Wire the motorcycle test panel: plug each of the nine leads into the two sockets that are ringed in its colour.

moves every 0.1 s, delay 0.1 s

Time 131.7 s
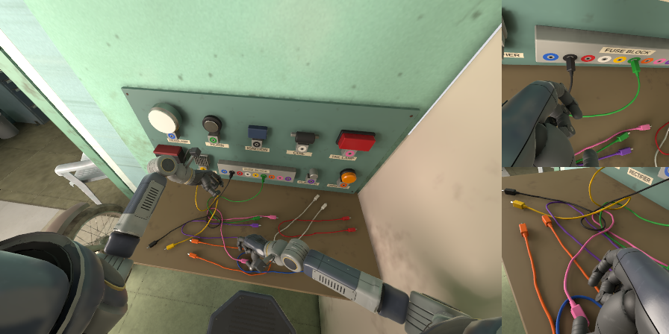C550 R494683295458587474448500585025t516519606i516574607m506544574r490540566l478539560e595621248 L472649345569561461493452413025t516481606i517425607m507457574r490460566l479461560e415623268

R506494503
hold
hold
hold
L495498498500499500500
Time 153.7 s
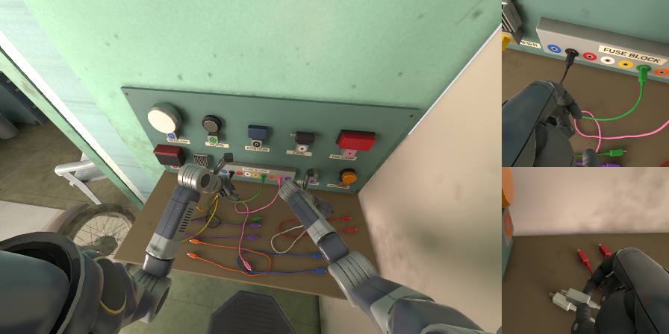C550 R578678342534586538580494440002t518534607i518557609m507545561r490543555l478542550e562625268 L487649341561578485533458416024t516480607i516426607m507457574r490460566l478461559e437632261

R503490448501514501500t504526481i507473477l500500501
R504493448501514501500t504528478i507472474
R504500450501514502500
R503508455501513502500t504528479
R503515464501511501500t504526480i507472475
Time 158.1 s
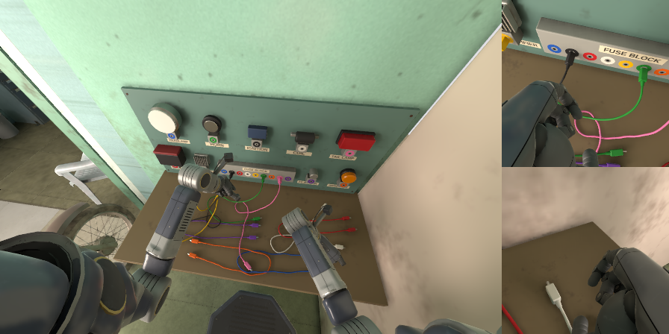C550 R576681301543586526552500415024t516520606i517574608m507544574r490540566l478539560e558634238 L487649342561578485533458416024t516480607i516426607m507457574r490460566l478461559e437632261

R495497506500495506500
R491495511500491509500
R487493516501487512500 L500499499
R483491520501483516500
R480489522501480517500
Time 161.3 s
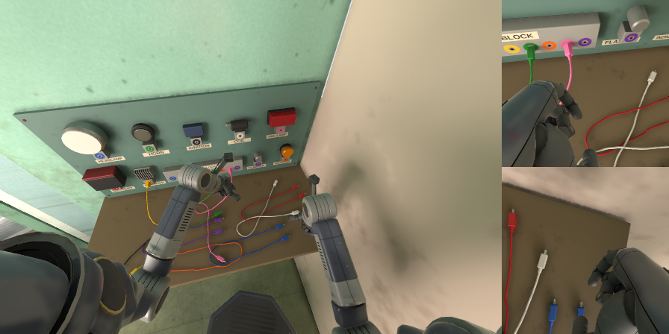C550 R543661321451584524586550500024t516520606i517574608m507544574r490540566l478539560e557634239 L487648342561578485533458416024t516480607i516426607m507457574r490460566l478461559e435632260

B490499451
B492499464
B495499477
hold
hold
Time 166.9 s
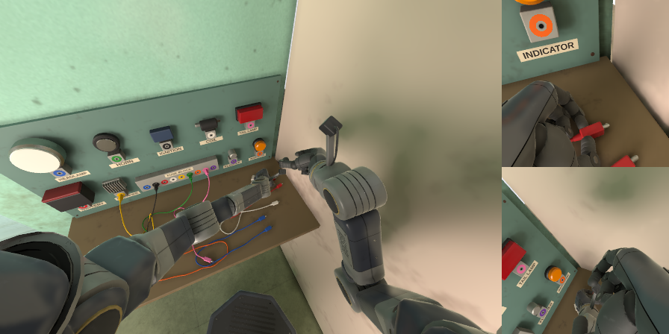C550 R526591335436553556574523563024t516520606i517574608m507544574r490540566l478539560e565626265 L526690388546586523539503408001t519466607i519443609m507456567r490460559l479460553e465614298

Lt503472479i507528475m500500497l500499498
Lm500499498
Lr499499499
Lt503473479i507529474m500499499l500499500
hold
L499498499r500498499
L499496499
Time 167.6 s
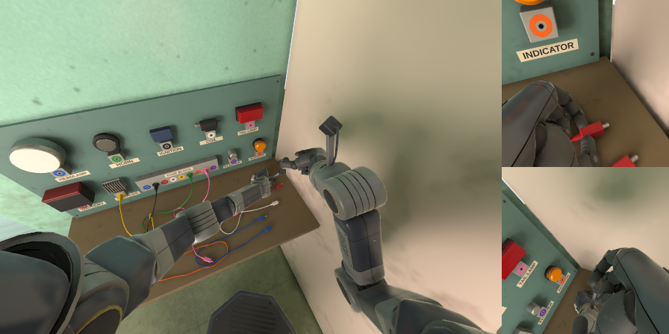C550 R526591335436553556574523563024t516520606i517574608m507544574r490540566l478539560e565626265 L526690388546586523539503408002t519466607i519443609m507455563r490458556l478459551e465614298

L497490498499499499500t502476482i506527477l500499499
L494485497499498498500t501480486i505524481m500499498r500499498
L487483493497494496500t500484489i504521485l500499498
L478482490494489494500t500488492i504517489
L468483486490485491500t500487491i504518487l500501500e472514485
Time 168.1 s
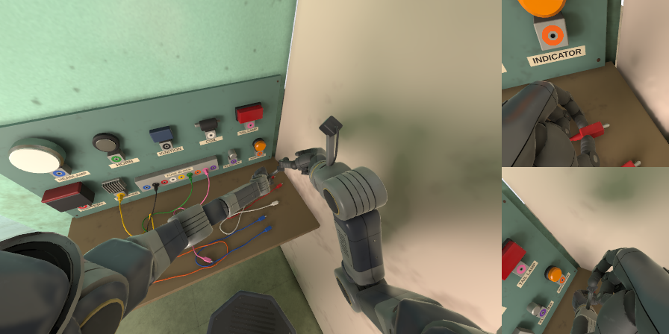C550 R526591335436553556574523563024t516520606i517574608m507544574r490540566l478539560e565626265 L523684386548585523543500410002t519466607i519443609m507454561r490456555l478457550e458617296

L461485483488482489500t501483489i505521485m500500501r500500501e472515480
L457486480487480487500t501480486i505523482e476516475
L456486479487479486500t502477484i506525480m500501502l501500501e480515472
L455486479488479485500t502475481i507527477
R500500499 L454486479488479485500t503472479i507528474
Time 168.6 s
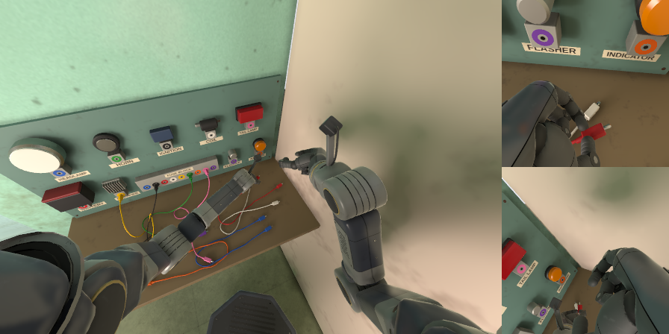C550 R526591335436553556574523563024t516520606i517574608m507544574r490540566l478539560e565626265 L503676377558578523567471432002t518466607i519443609m507454562r490456555l478458550e445626283

L453486479489479484500
L452487479490480483500
L451488480491480482500
L450489481492480482500
L449490481494481483500
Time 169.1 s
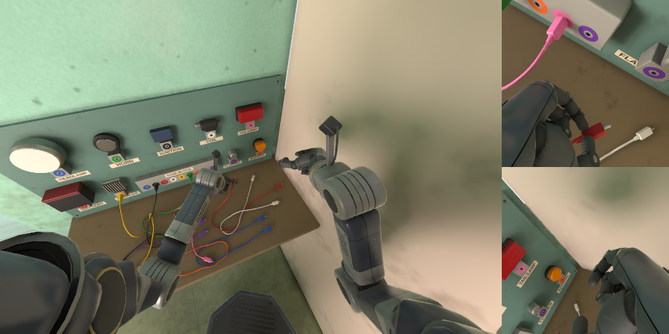C550 R526591335436553556574523563024t516520606i517574608m507544574r490540566l478539560e565626265 L478668367569564534572438469002t519466607i519443609m507455563r490456555l478458550e442632265

L449491482495482483500
L450493482497483483500t503471477i507530475
L450494482499484484500t503473480i507528478
L450495481500484485500t502477484i505525482m500499498r499500499l500499499
L450496481501484486500t502481487i505522485r499499499
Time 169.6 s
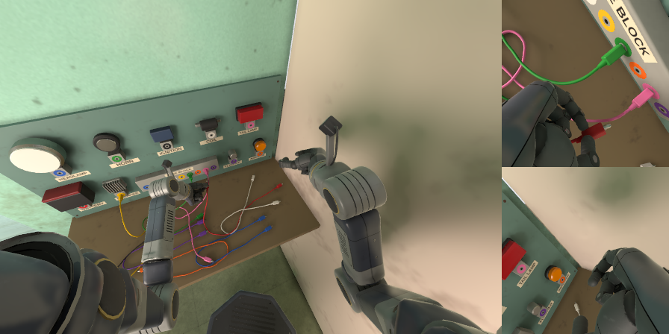C550 R526591335436553556574523563024t516520606i517574608m507544574r490540566l478539560e565626265 L450663358572543554554416496001t518466607i518443609m507455563r490456555l478458550e445634253

L451498480503485487500t501484490i504519488r500500499
L452498479504486488500m500500501
L456502483504487490500
L462506490504489492500r500500501l500501501
L470508500503493495500
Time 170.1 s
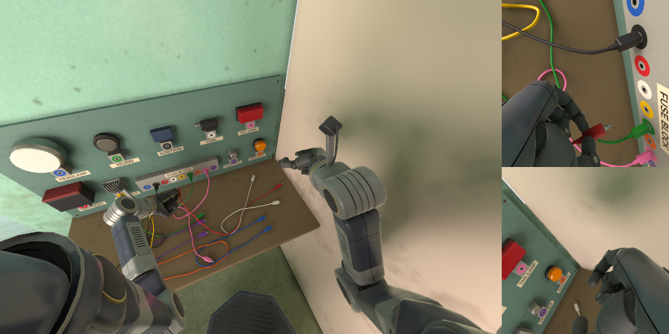C550 R526591336436553556574523563024t516520606i517574608m507544574r490540566l478539560e565626266 L424661349562524575532405503002t519467608i518444610m507454562r490456554l478457549e449634249

L478508507502496497500
L486507509
L493504508500499500500
L498500505
hold
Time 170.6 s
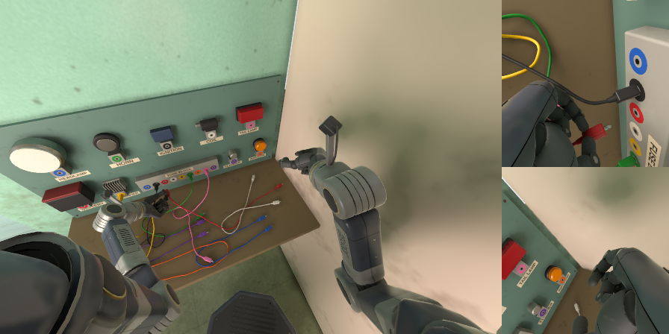C550 R526591336436554556574523563024t516520606i517574608m507544574r490540566l478539560e565626265 L412665352558517580527404502003t519467608i518444610m507454562r490456555l477458550e445634254

L501499499
hold
hold
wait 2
L502500499
hold
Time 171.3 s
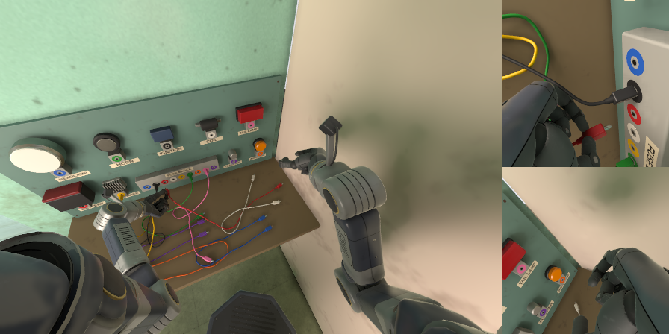C550 R526591336436554556574523563024t516520606i517574608m507544574r490540566l478539560e565626265 L412665352557518580527404502003t519467608i518444610m507454562r490456555l477458550e444634254

L501499499
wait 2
L498499503498502501500e490499504
L495498507496504502500
L491497511493505503500
L491497514492507504500
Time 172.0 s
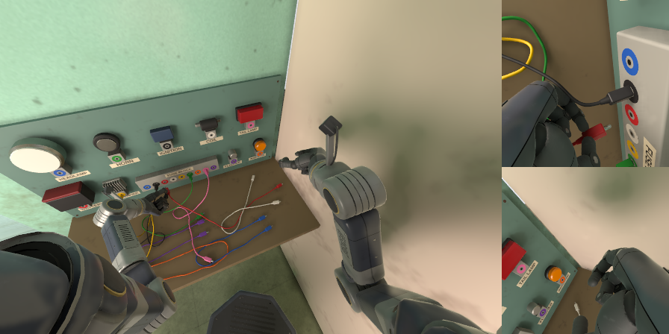C550 R526591336436553556574523563024t516520606i517574608m507544574r490540566l478539560e565626266 L411665354559521578528404504003t519467608i518444610m507454562r490456555l477458550e441634256

L493498513494505503500t501481489i504519487l501500500
L495498509497502502500
L497498506498501501500t502480487i505521485
L498498505498500500500t501483490i504518488
L498498503497499499500
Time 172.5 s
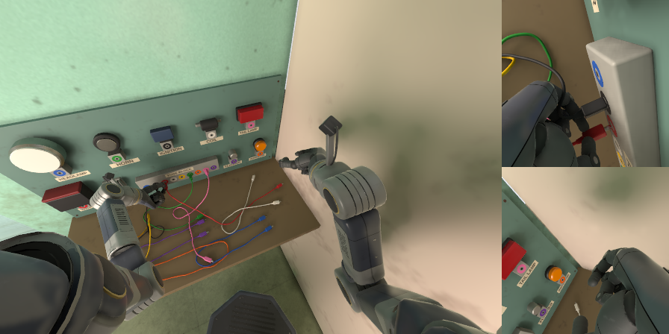C550 R526591336436554556574523563024t516520606i517574608m507544574r490540566l478539560e565626265 L408665360563531571533406511003t518467608i519444610m507454562r490456555l478458550e433631264

L497498503497498498500t502480487i505521485
L497498503498499499500t502477484i505523482
Lt503474482i506525479
Lt504472480i507527476
Lt505470477i508529473
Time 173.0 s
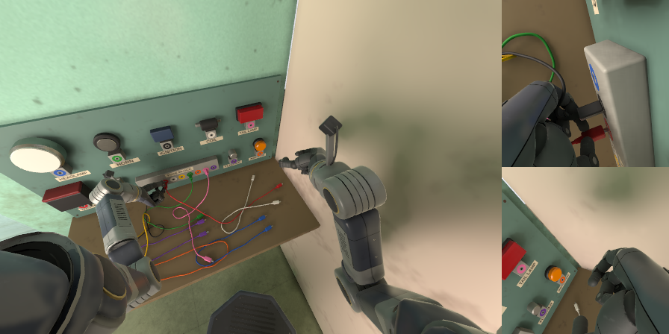C550 R526591336436553556574523563024t516520606i517574608m507544574r490540566l478539560e565626266 L407665361563533570531406516002t517467607i519444610m507454562r490456555l478458550e430630266

Lt505469475i508530471
hold
hold
hold
L500498501498499499500
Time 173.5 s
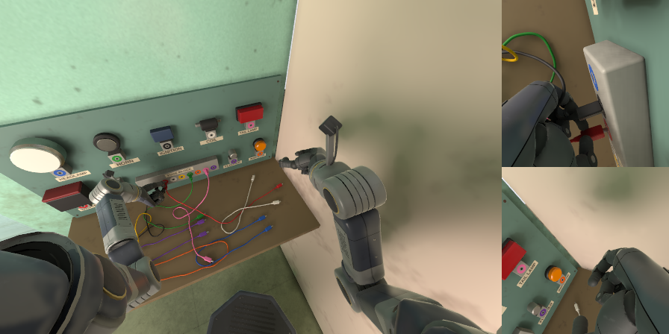C550 R526591336436554556574523563024t516520606i517574608m507544574r490540566l478539560e565626266 L407665361563533570531406516001t516465607i518442610m507454562r490456555l478458550e430630266

L499497502495498498500
L498496504493497498500
L497496506493496497500
L496497508495498498500t507473479i509534470
L496497509498499499500
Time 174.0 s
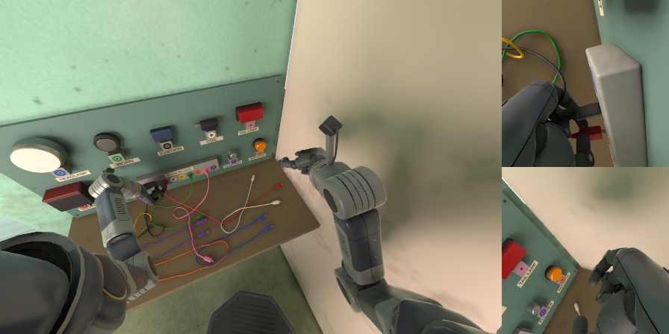C550 R526591336436553556574523563024t516520606i517574608m507544574r490540566l478539560e565626266 L406665362561537570526407527000t514461604i518439611m507454562r490456555l478458550e428628270

L497497508t504490498i507526476
L496498505t503491502i505520481
Lt504491502
Lt504490501i506520479
Li506521477m500501500
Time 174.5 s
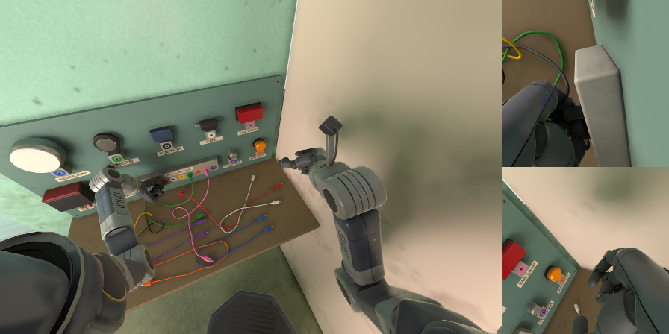C550 R526591336436553556574523563024t516520606i517574608m507544574r490540566l478539560e565626266 L405664365561538569524408529000t518446593i520455606m507454562r490456556l478458550e426626273

L500500500500500500500
hold
hold
hold
hold
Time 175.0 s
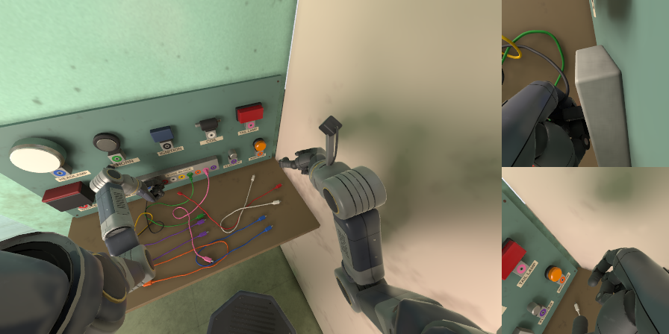C550 R526591336436553556574523563024t516520606i517574608m507544574r490540566l478539560e565626266 L406665365561538570524408529000t518446593i520455606m507455562r490456555l478458550e426626272

Lt504491500
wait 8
L501498497t504491499
L502497494t502497503i504514484m500500502r500501501l500501501
L504495489t500513511i499494497m500502504r500501504l501501503
L506493484t498531514i496474502m499501509r500504507l501503506
L508492479t498533514i496472502m499501506r500502505l501502505
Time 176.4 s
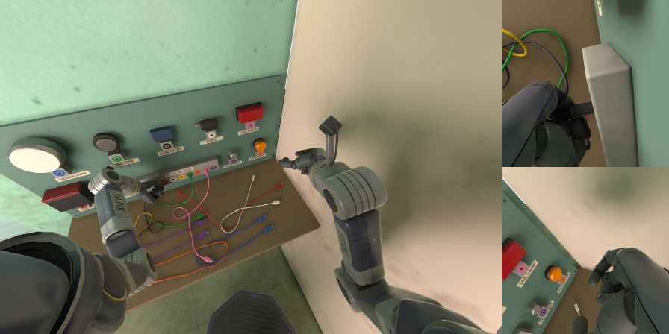C550 R526591335436554556574523563024t516520606i517574608m507544574r490540566l478539560e566626265 L407663362561538570524407529000t518447593i520452606m507456565r490457558l478459552e427627270

L509492478i497473499r500501503
L508493480t500514503i499490500m500500504r500500502l500500502
L507494484t500505500i500498500r500500502
L505495488r500500502l500500502
L504497492r500500502
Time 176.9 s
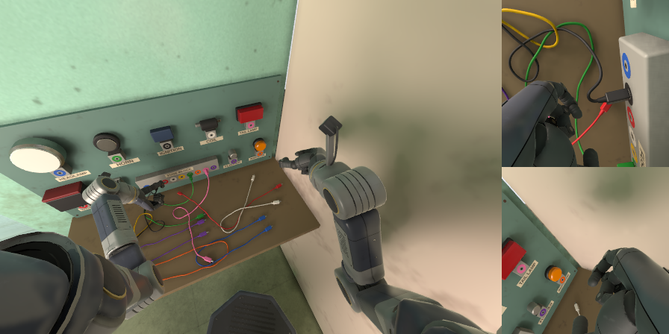C550 R526591336436554556574523563024t516520606i517574608m507544574r490540566l478539560e565626266 L411660352561538570524408529025t516480607i516425608m506457573r490459564l478461557e433631264

L502498495r500500502l500500502
hold
hold
hold
L501494498
L500487495
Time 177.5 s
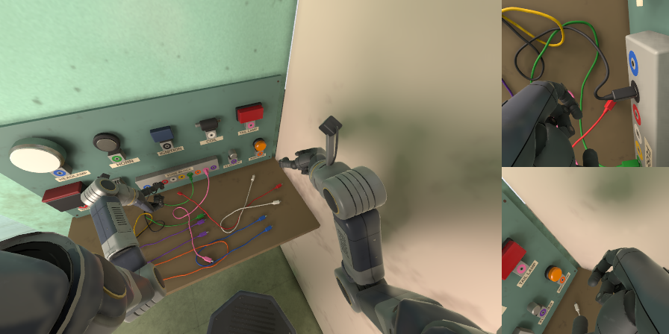C550 R526591336436554556574523563024t516520606i517574608m507544574r490540566l478539560e565626265 L411660351561538570524408529024t516481606i517425608m506457574r490459566l478461560e434631262

L496478490
L492470485
L484466481
L476466478
L469472477
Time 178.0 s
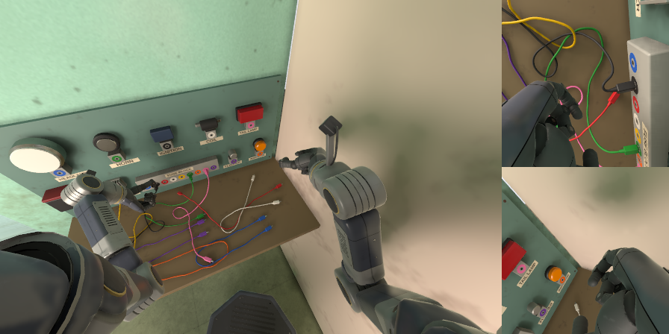C550 R526591336436553556574523563024t516520606i517574608m507544574r490540566l478539560e565626265 L407647345561538570524408529024t516481606i517425608m506457574r490459566l478461560e432631263

L463479477
L458487477e474490502
L455493478e473489500
L454499480e473487500
L454504483
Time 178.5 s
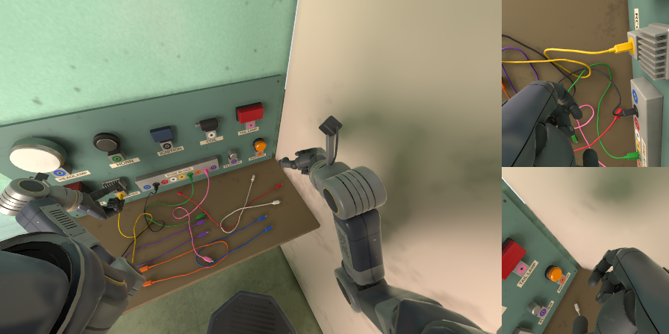C550 R526591336436554556574523563024t516520606i517574608m507544574r490540566l478539560e565626265 L386638333561538570524407529024t516481606i517425608m506457574r490459566l478461560e420626265

L454510487
L456514491
L462517495
L470517499
L481514502
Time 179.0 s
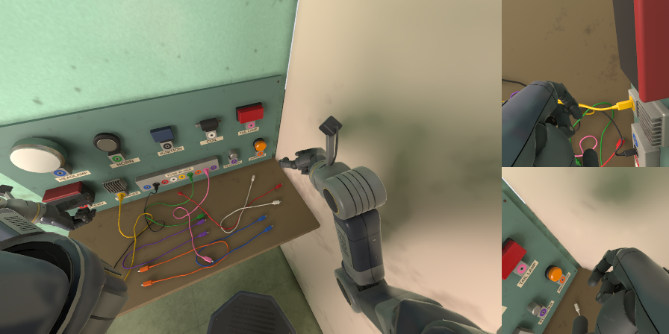C550 R526591336436554556574523563024t516520606i517574608m507544574r490540566l478539560e566627265 L362644327562537569524407529024t516481606i517425608m506457574r490459566l478461560e406617266

L490510502
L496505501
hold
hold
hold
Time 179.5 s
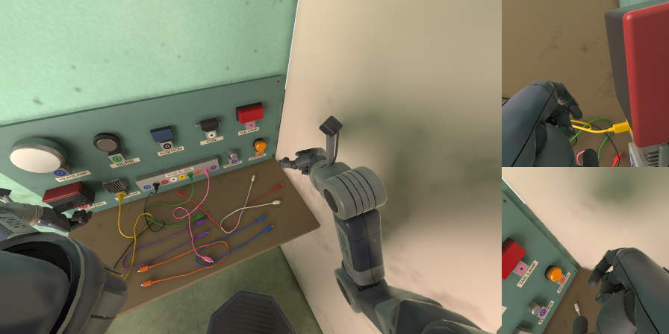C550 R526591336436554556574523563024t516520606i517574608m507544574r490540566l478539560e566627265 L356649328561538569524407529024t516481606i517425608m506457574r490459566l478461560e402614267

hold
B501503503
B505513513
B511526527
B516538540
B519547549
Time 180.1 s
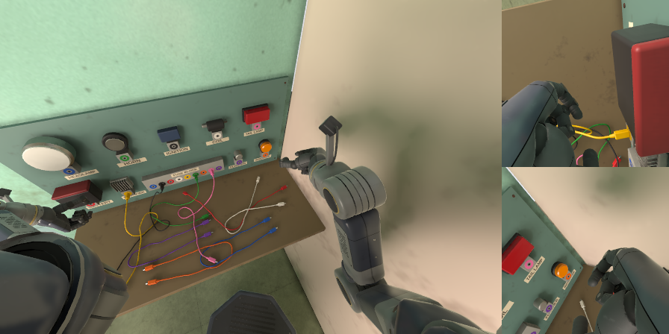C550 R525591336436553556574524563024t516520606i517574608m507544574r490540566l478539560e563627267 L355648329561538570525408529024t516481606i517425608m506457574r490459566l478461560e399614269

B520551553
B519550552
B517545547
B514537539
B510525527
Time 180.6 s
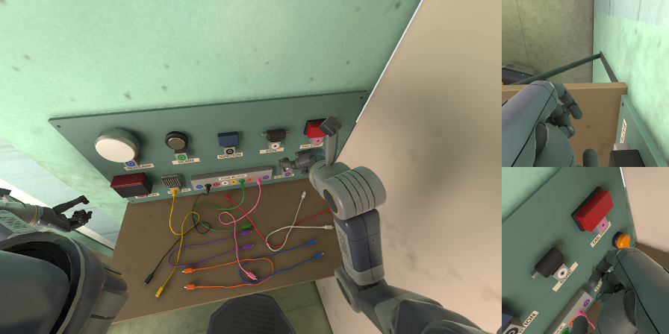C550 R527591335437554555574523563024t516520606i517574608m507544574r490540566l478539560e567626264 L356650327561538569524408530024t516481606i517425608m506457574r490459566l478461560e404614265

B505511512
hold
hold
hold
hold
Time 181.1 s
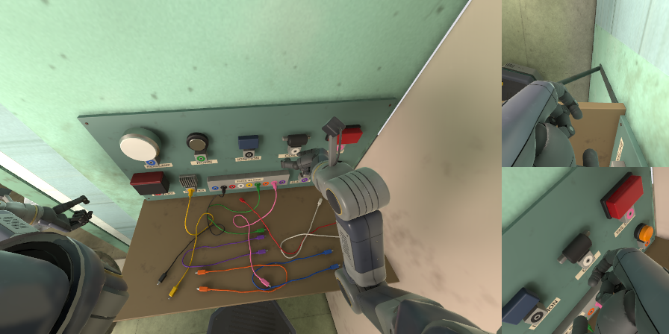C550 R527591335436553556574524562024t516520606i517574608m507544574r490540566l478539560e566627265 L356648328561538569524408529024t516481606i517425608m506457574r490459566l478461560e403614267

hold
hold
hold
hold
hold
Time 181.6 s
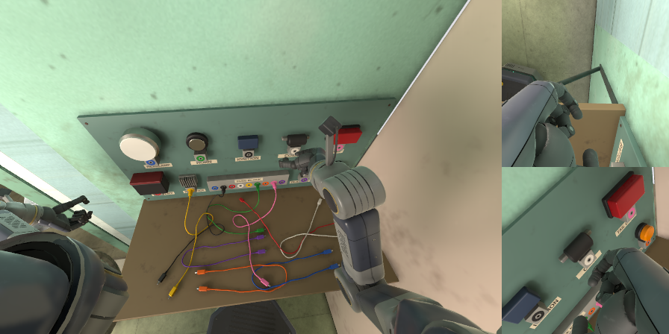C550 R526591336436554555574523563024t516520606i517574608m507544574r490540566l478539560e566626265 L356649328561538569524408529024t516481606i517425608m506457574r490459566l478461560e403614267

R500501496500500499500 L506498499501503501500
R495504493499501498500 L511499500502506502500
R490513492498502497500 L519499500504511503500
R488522493498502496500 L526498500506516505500
R486533495497503495500 L534496501508521506500
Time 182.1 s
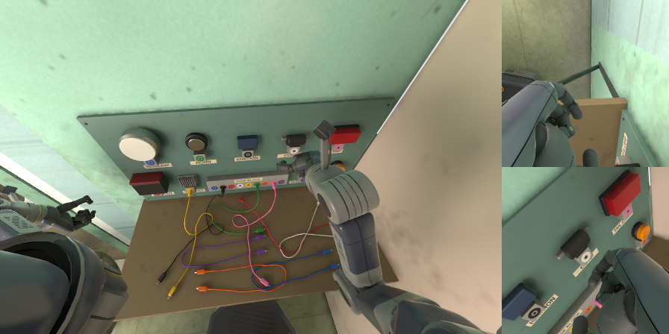C550 R524594334439556556576522561024t516520606i517574608m507544574r490540566l478539560e564627264 L360649328566538565529407524024t516481606i517425608m506457574r490459566l478461560e404616266

R483541498497504494500 L540495501509524507500
R482546502497504493500 L542496501509525507500
R483548505496504493500 L541497502509525507500
R483548507496504494500 L540496503509524507500
R484547509497503494500 L541496502508524507500
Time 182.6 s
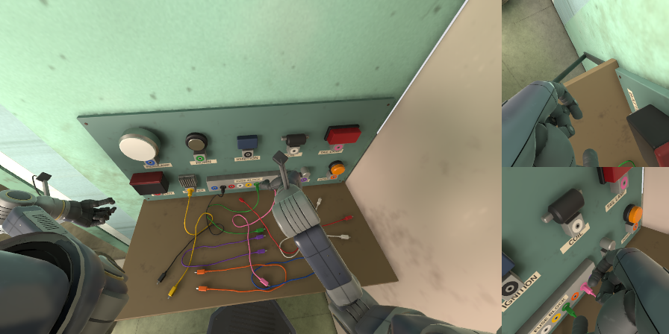C550 R515616334450566556582517555024t516520606i517574608m507544574r490540566l478539560e560632252 L381647329584540538545411493024t516481606i517425608m506457574r490459566l478461560e413623265

R484547509497503493500e499499504 L541496502509525507500
R485547509496504493500 L541496502509525507500
R486547510496504494500 L541496502509524507500e511506495
R486547511497504494500 L541496502509524507500
R486546512497503494500 L541496501509524507500
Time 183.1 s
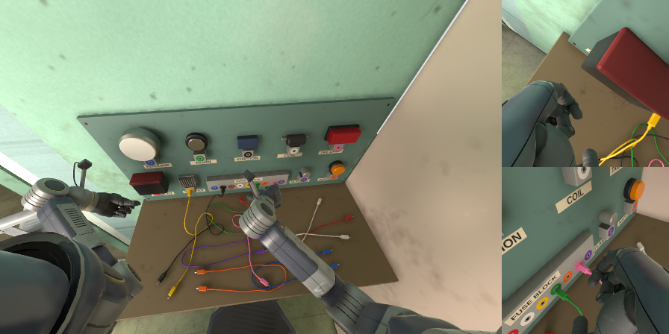C550 R507643340462575554587509548024t516520606i517574608m507544574r490540566l478539560e559632254 L404646329587548505546422458024t516481606i517425608m506457574r490459566l478461560e421627262

R486546513496503494500 L542496502509525507500
R487547514496504493500 L542496502508525507500
R488545515496504493500 L541496502508524507500
R490541514496503494500 L541496502509524507500
R492535512497502495500 L541496502509524507500
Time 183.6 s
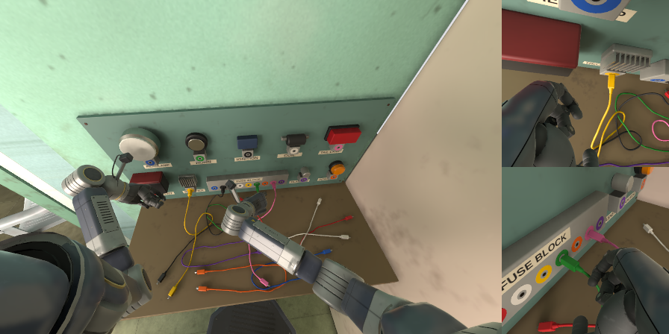C550 R499669348476583551591501541024t516520606i517574608m507544574r490540566l478539560e551627266 L425645329575562475528436428024t516481606i517425608m506457574r490459566l478461560e427630261

R494528508498502497500 L538496502508521506500
R497516506498501498500i499500500 L532496502507518505500
R499507502 L523497500505513504500
L514498499503508502500
Ri500499500 L507499499501504501500
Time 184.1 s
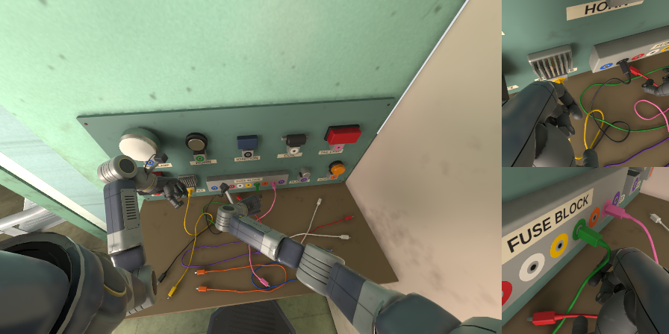C550 R496681352483586549592497538025t516520606i516575607m507544574r490540566l478539560e542622273 L443643330555574460506449414024t516481606i517425608m506457574r490459566l478461560e431630262

hold
hold
hold
L501499499
R500500499
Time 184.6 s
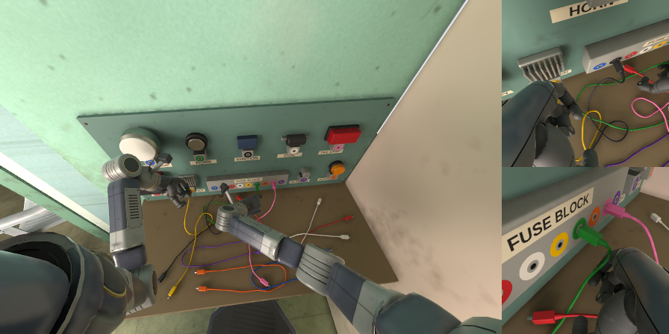C550 R496681352483586549592497538025t516520606i516575607m507544574r490540566l478539560e542622273 L444643330552574458503450414024t516481606i517425608m506457574r490459566l478461560e431630263

R497500499i500499500
R493500499
R489500498500499501500
R486499498
R484499500500499500500
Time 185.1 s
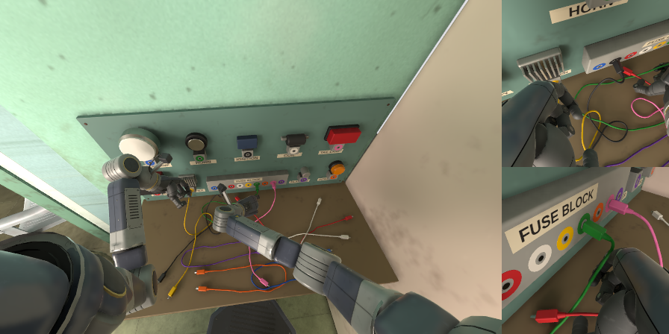C550 R493682352482586548592498539024t516520606i516575607m507544574r490540566l478539560e540621273 L444643330552574459503450414024t516481606i517425608m506457574r490459566l478461560e430630263

R485500503
R489501506500498500500
R493502509
R497502511
R500502510
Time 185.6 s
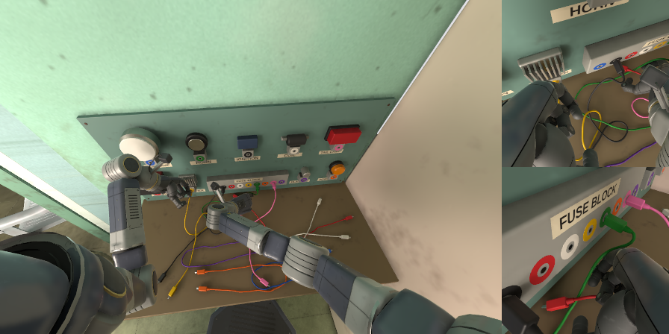C550 R486682355481585548591498541024t516520606i516574607m507544574r490540566l478539560e533617276 L444643330552574459503450414024t516481606i517425608m506457574r490459566l478461560e431630263

R501501507
R501500503
R501500501
Ri500500501
hold
